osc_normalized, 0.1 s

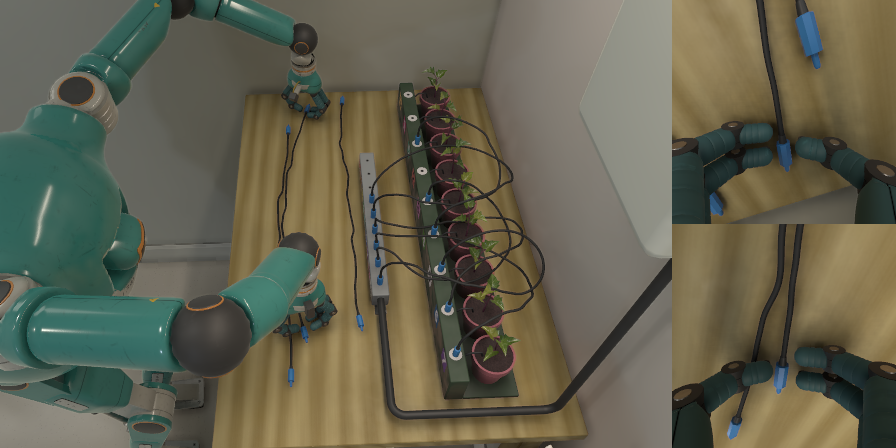R 473 -109 6, -2 -5 -100, 93 36 -3, 18, tips 0 -18 130, 12 17 131, -12 17 130. L 503 532 5, -1 6 -100, -89 45 4, 18, tips 0 18 129, 12 -17 130, -12 -17 131. Base. Camera 504 -645 1009, 4 62 -78, 100 -7 -1

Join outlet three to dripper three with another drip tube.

[0.012, 0.002, -0.003, -0.001, 0.003, 0.016, 0.71, 0.000, 0.000, 0.000, 0.000, 0.000, 0.000, 0.000, 0.000, 0.000, 0.001, -0.001, -0.014, 0.000, 0.000, 0.000, 0.71, 0.000, 0.000, 0.000, 0.000, 0.000, 0.000, 0.000, 0.000, 0.000, 0.000, 0.000, 0.000]
